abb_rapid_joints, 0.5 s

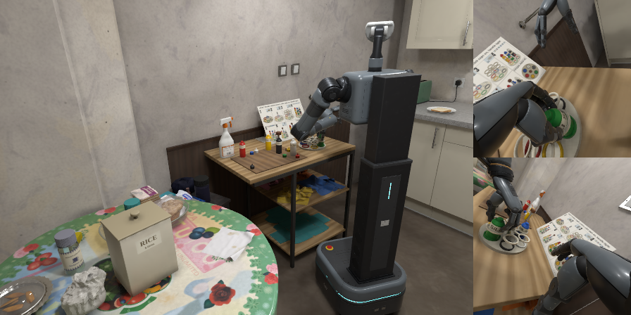R joints 55 26 -22 38 92 -72 -78, 707 -161 135, 7 28 -96, 26 92 29, 96, tips 17 -13 122, 29 106 123, 6 107 125, -18 107 121. L joints 24 25 -55 101 3 -69 56, 540 13 76, 1 -1 -100, -99 17 -1, 33, tips 17 -20 124, 26 -70 125, 6 -69 125, -14 -43 56. Torso joints 745. Base. Camera -1325 985 762, 91 -18 -37, -21 -98 -5
T_ROB_R: MoveAbsJ [55.0,26.1,-21.9,38.5,92.0,-71.9,-77.6], vmax, fine, tool0;
T_ROB_R: g_MoveTo 96.0;
T_ROB_R: Set_thumb [16.7,-12.8,121.7];
T_ROB_R: Set_index [29.1,106.4,123.3];
T_ROB_R: Set_middle [5.6,106.9,124.8];
T_ROB_R: Set_ring [-18.0,107.3,121.0];
T_ROB_L: MoveAbsJ [23.6,24.6,-54.6,100.8,2.9,-69.5,55.8], vmax, fine, tool0;
T_ROB_L: g_MoveTo 33.0;
T_ROB_L: Set_thumb [16.6,-19.8,123.8];
T_ROB_L: Set_index [25.6,-69.6,125.0];
T_ROB_L: Set_middle [5.6,-68.9,125.1];
T_ROB_L: Set_ring [-13.5,-42.7,56.4];
Set_torso [744.5];
Set_base [0.0,0.0,0.0];

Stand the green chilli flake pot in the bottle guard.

T_ROB_R: g_MoveTo 95.5;
T_ROB_R: Set_thumb [16.8,-12.9,122.3];
T_ROB_R: Set_index [29.1,106.5,123.3];
T_ROB_R: Set_middle [5.6,107.1,124.8];
T_ROB_R: Set_ring [-18.5,107.2,121.0];
T_ROB_L: g_MoveTo 44.6;
T_ROB_L: Set_thumb [16.4,-13.1,123.8];
T_ROB_L: Set_index [26.7,-77.2,125.0];
T_ROB_L: Set_middle [5.6,-77.5,125.2];
T_ROB_L: Set_ring [-13.5,-41.7,58.4];
Set_base [0.1,0.0,0.0];
